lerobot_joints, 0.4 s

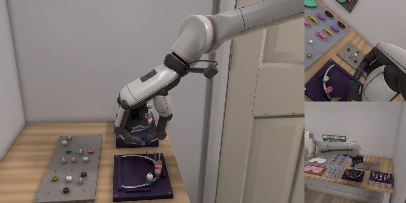R joints 39 -5 116 17 44 -58, 516 -258 83, 2 -1 -100, 98 -18 2, 0, tips 24 52 155, 26 80 157, 9 64 89, -14 61 79, -31 59 72. Torso joints 329. Base. Camera 737 351 440, -35 -87 -36, -93 37 1
{"j1.pos": 38.6, "j2.pos": -5.3, "j3.pos": 115.9, "j4.pos": 16.6, "j5.pos": 44.1, "j6.pos": -57.6, "grip.pos": 0, "thumb_x.pos": 24.3, "thumb_y.pos": 52.3, "thumb_z.pos": 154.7, "index_x.pos": 26.3, "index_y.pos": 79.8, "index_z.pos": 156.7, "middle_x.pos": 9.0, "middle_y.pos": 63.6, "middle_z.pos": 89.0, "ring_x.pos": -14.3, "ring_y.pos": 61.4, "ring_z.pos": 79.3, "little_x.pos": -31.1, "little_y.pos": 59.4, "little_z.pos": 72.3, "t1.pos": 329.5, "forward.pos": 0.0, "left.pos": 0.0, "turn_left.pos": 0.0}

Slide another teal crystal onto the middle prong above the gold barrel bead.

{"j1.pos": 40.4, "j2.pos": -10.7, "j3.pos": 121.2, "j4.pos": 16.3, "j5.pos": 46.3, "j6.pos": -59.9, "grip.pos": 0, "thumb_x.pos": 25.3, "thumb_y.pos": 59.1, "thumb_z.pos": 151.6, "index_x.pos": 26.9, "index_y.pos": 74.3, "index_z.pos": 154.2, "middle_x.pos": 9.0, "middle_y.pos": 63.6, "middle_z.pos": 88.9, "ring_x.pos": -14.6, "ring_y.pos": 61.9, "ring_z.pos": 79.0, "little_x.pos": -30.2, "little_y.pos": 58.7, "little_z.pos": 73.2, "t1.pos": 329.5, "forward.pos": 0.2, "left.pos": 0.0, "turn_left.pos": 0.0}
